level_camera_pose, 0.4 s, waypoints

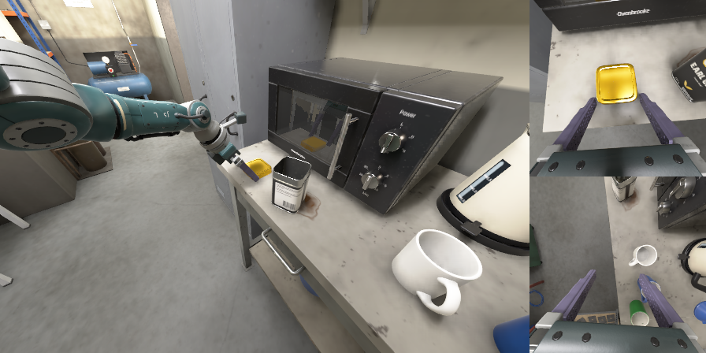R 208 74 57, -11 99 11, 90 5 43, 80. L -55 339 433, 42 86 30, 59 0 -81, 80. Camera 1218, 0 64 76, 100 0 0
R552519264489599511590505543080 L486585358542586530559500419080

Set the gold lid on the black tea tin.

L487585359542586530559500419080
